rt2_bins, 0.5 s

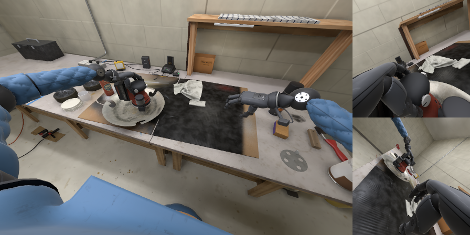R 592 -110 181, 26 28 -92, 23 91 34, 64, tips 17 6 123, 27 87 125, 6 87 125, -13 41 66. L 626 437 175, 24 -28 -93, -96 5 -27, 71, tips 15 -5 124, 28 -97 124, 6 -89 125, -16 -85 121. Camera 120 28 561, 65 21 -73, 31 -95 0

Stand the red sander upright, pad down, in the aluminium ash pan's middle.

0 128 128 128 128 128 128 84 128 128 128 128 128 128 128 128 128 128 128 128 128 164 111 128 128 128 105 128 128 128 128 128 128 128 128 128 128 128 128
